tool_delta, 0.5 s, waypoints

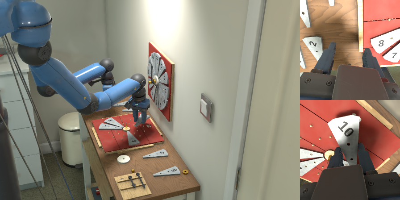R -40 1026 1697, 4 100 8, 91 0 -42, 34. L -213 1024 1859, 0 100 -1, 6 -1 -100, 59. Base. Camera 1106, 0 47 88, 100 -1 0

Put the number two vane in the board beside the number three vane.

R539422527503500472491 L460407525501500447500 B500500500
